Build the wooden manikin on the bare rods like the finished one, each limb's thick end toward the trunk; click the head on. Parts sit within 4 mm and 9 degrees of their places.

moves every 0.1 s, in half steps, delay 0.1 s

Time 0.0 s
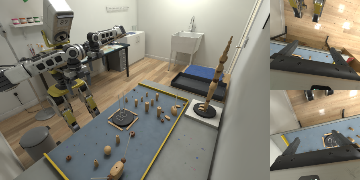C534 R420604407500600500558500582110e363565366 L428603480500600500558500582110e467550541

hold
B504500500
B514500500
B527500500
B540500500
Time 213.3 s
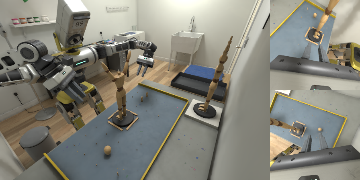C534 R448578350550587500500501400025e353554344 L507607445461565434410489543025e494577544

L524600531492514494500
L526600531492514494500e500524500
L524600531493516496500e506518490
L522594530495514495500e509520485
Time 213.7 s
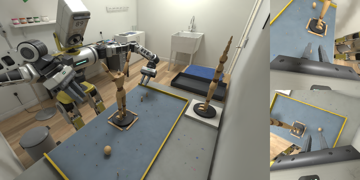C534 R448578350550587500500501400025e353554344 L513629451456562435415495553025e494583544

L521584526495512495500e508526484
R500500500 L515562519497510495500
L509540512497506497500
L505520505
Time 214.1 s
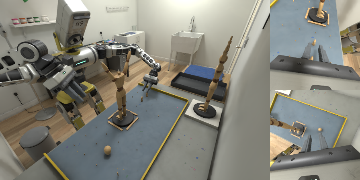C534 R448578350550587500500501400025e353554344 L516643456453561436419500559025e495587541

hold
hold
hold
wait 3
L491510490500498500500
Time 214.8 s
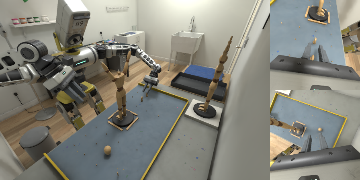C534 R448578350550587500500501400025e353554344 L516644456453561436419500559025e495587541

L482520478500496500500
L473532466500496500500
L470538460500496500500
L475532465
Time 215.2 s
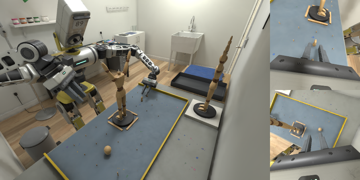C534 R448578350550587500500501400025e353554344 L512650450455561435418500557025e496590539

L484522475
L491512488
L497504497
hold
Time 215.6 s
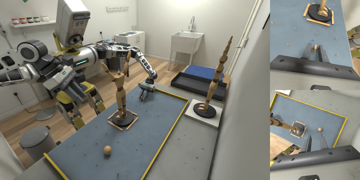C534 R448578350550587500500501400025e353554344 L509654446455561435418500557025e496591537

L500500500500500500475
L500500500
hold
hold
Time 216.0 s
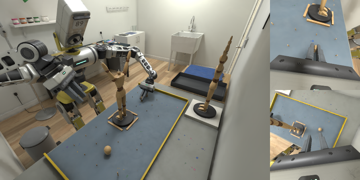C534 R448578350550587500500501400025e353554344 L509654446455561435418500557009e496591537

hold
hold
L502484501
L498462500
L486436495501500498500
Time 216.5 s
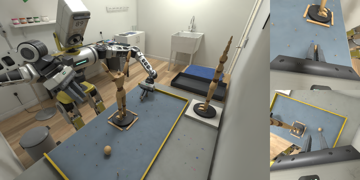C534 R448578350550587500500501400025e353554344 L509650446455561435417500556009e496590538

L468420487503500497500
L450420480507500496500
L434424475509502494500e498464509
L430426474509502494500e500464506
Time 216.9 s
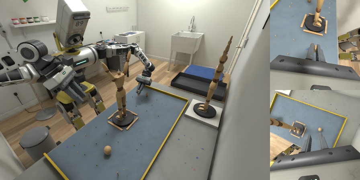C534 R448578350550587500500501400025e353554344 L498633442458566438418500557009e495583542

L428426475509500496500e499468496
L427426473507500496500
L429426472507500494500
L433426469509500496500
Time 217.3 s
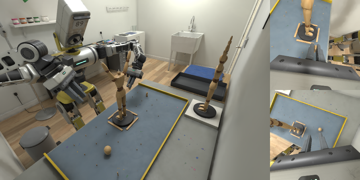C534 R448578350550587500500501400025e353554344 L483617436461572442418501557009e496576540

L434424467509500496500
L439424462509502494500
L444422458509502494500e515438435
L449420453509500496500
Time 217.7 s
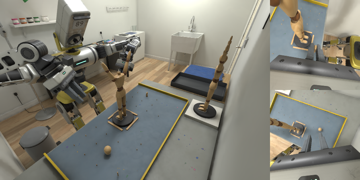C534 R448578350550587500500501400025e353554344 L469600428464578448418501558009e500565528

L456420449509500496500
L463420443509500494500
L469420440509500494500
L475420434509500494500
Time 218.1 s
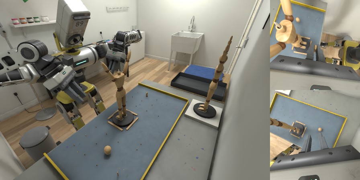C534 R448578350550587500500501400025e353554344 L460582416468583454418500558009e499550509

L481422431509500494500e468438413
L485424430509500494500
L488422429507500494500
L490422428507500494500
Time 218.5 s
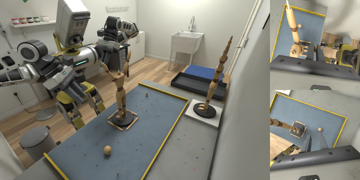C534 R448578350550587500500501400025e353554344 L457565401472587460418500558009e490538489

L493424430507500494500
L492430434507500494500
L493436440507500494500
L495452454
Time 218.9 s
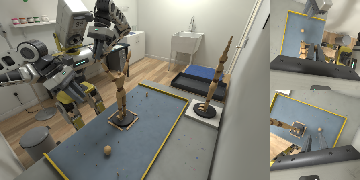C534 R448578350550587500500501400025e353554344 L455549386475591466419499558009e475531469

L497468470501498498500
L502484485
hold
L502500500
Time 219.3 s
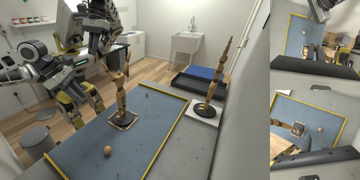C534 R448578350550587500500501400025e353554344 L454545382477591467418500558009e469531463

hold
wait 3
L501500498
L503502495
L506502492
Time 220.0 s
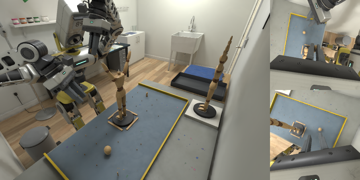C534 R448578350550587500500501400025e353554344 L455545382476591467418500558009e468531463

L508502490500502500500
L506502490
L506502492
L506502492
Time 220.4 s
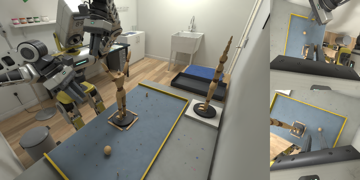C534 R448578350550587500500501400025e353554344 L456545380476591467419500558009e467532460

L508502492
L508502490
L506502490
L506502492
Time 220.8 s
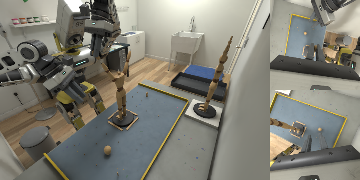C534 R448578350550587500500501400025e353554344 L458546378476591467419500558009e465533457

L506502492500502500500
L506504492
L507506494
L506508499
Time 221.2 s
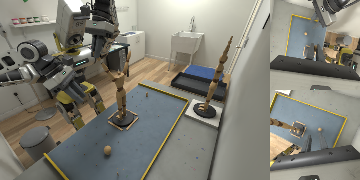C534 R448578350550587500500501400025e353554344 L459546376476591467419500559009e463534455

L505510503
L505510503
L503508503
L501510504
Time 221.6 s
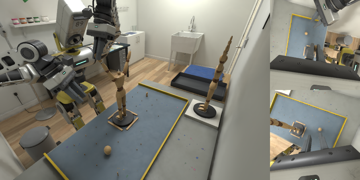C534 R448578350550587500500501400025e353554344 L460548377476591467419500559009e466534457

L503510503
L503508503500500502500
hold
hold
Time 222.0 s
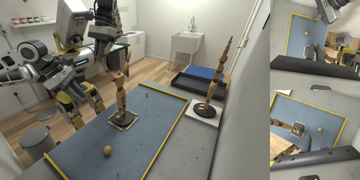C534 R448578350550587500500501400025e353554344 L460550377475591467419499559009e469535458

hold
L500502500500500500510
L500500500500500500508
hold
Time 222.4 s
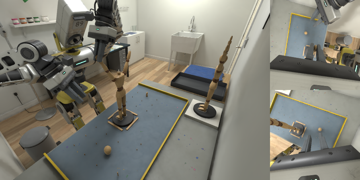C534 R448578350550587500500501400025e353554344 L460550377475591467419499559018e469535458

L500500500
hold
hold
L505484505
L510466516500498500500
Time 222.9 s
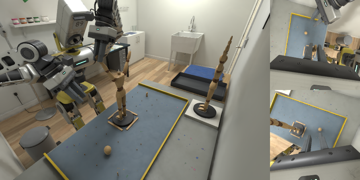C534 R448578350550587500500501400025e353554344 L461549378475591468419499559017e468534458

L518462539500492498500
L526466564500486498500
R500500502498500500500 L533476584498478500500e558474601
L532490597498474500520e560480619
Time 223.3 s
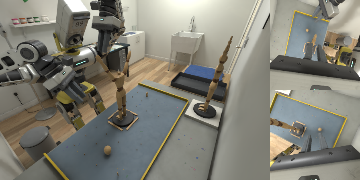C534 R448578350550587500500500400025e353554344 L466542390479591464414500550017e475529472

L531500601498472500500e550490619
L531502599498472500500e539498614
L534512597500470500500e529506610
L538524596500468500500
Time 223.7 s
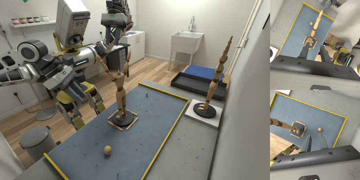C534 R448578350550587500500500400025e353554344 L474543412488590459404501530037e485529498

L541538589500468500500
L541552581500466498500
L540566570500466498500
L540576560498468500500
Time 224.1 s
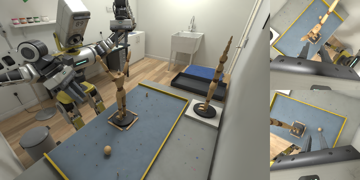C534 R448578350550587500500500400025e353554344 L483554430500590456400502504037e489536519

L539584550498470500500e505542571
R502500500 L537590542500470500500
L534592537500470498500
L535594535498472499500
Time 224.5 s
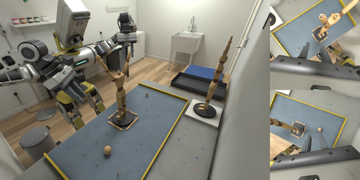C534 R448578350550587500500500400025e353554344 L491574440511589456402502481037e490546533

R500500500 L537594534498472500500
L537594534498472500500
L535594533500472498500e497542536
L535594533500472498500e494538534
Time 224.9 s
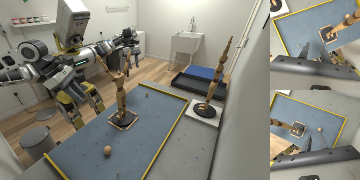C534 R448578350550587500500500400025e353554344 L499595448520588458408502460037e490557542

L535594535498472500500
L535594535498472500500
L535594535498472499500
L533594535498470499500
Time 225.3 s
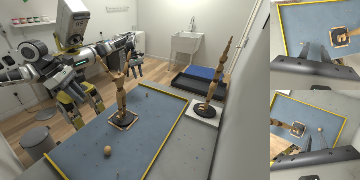C534 R448578350550587500500500400025e353554344 L507616455529588461419501441037e489567548

L533594535500470498500
L535592535500472498500
L532586531498474500500
L528576528498478500500
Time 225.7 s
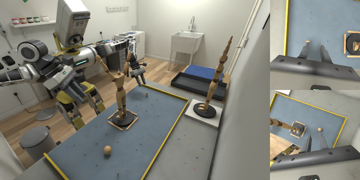C534 R448578350550587500500500400025e353554344 L514636462537587467434500425037e488574551

L522558523500484498500
L514538515500488498500
L508518506
L502504501
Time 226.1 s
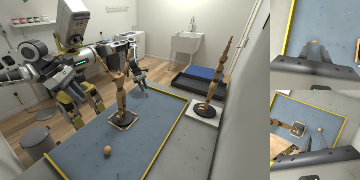C534 R448578350550587500500500400025e353554344 L518645466540587471441500419037e489576551

hold
hold
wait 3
L505510497500498500500
L510522491
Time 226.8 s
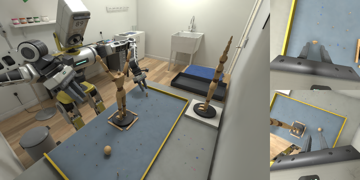C534 R448578350550587500500500400025e353554344 L518645466540587471441500419037e489576550

L516534488500498500500
L519540485500498500500
L516534488
L511522493
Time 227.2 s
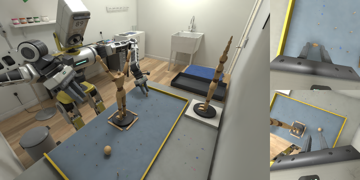C534 R448578350550587500500500400025e353554344 L521653463541587472442500418037e493577544

L505512497
hold
hold
L500498500500500500463
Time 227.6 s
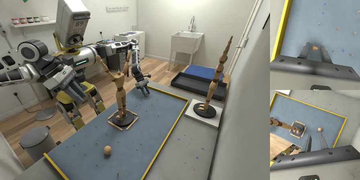C534 R448578350550587500500500400025e353554344 L522655462541587471442500418037e494578543

hold
hold
hold
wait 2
L500484500
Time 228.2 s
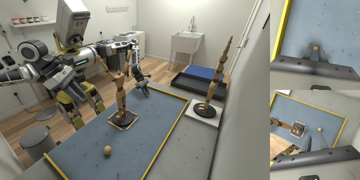C534 R448578350550587500500500400025e353554344 L522655462541587471442500418021e494578544

L500464500
L497440495498500500500
L491422488497500503500
L480410478493500506500
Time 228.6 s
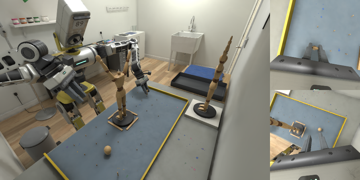C534 R448578350550587500500500400025e353554344 L522645462540587470442499418021e492575546

L474408471489500507500
L473408467490500509500
L473406466490500509500e503468487
L472406464489500507500e503464489
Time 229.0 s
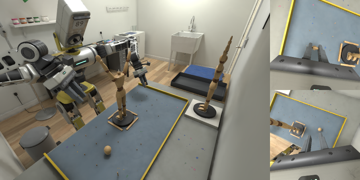C534 R448578350550587500500500400025e353554344 L516624455536586464443490419021e491570546

L473406466489500507500e503464487
L473406466488500509500
L473406466488500509500
L473408466489500507500
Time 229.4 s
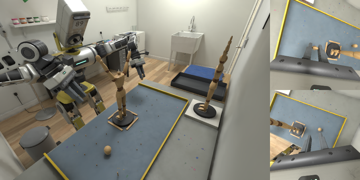C534 R448578350550587500500500400025e353554344 L510603448530585457444480420021e492562543

L471406466489500507500
L471406466490500509500
L473406466490500509500e498456474
L473406466487500507500e495454472
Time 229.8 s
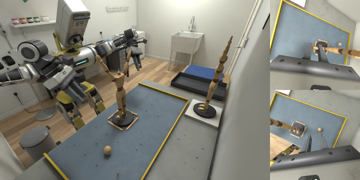C534 R448578350550587500500500400025e353554344 L503583440525583450445470422021e492554537

L473406466487500507500e495458470
L473406467489500507500
L473408467489500507500
L476414469489500507500
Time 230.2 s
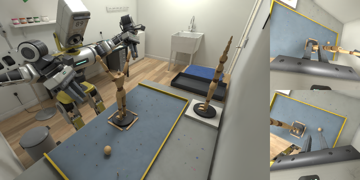C534 R448578350550587500500500400025e353554344 L497562433521580444447461425021e491544529

L479426474491500506500
L485444479493500504500
L490464486495500503500
L494482493
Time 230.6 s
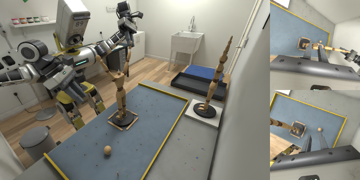C534 R448578350550587500500500400025e353554344 L493547428518577439449454427021e490539524

hold
hold
hold
hold
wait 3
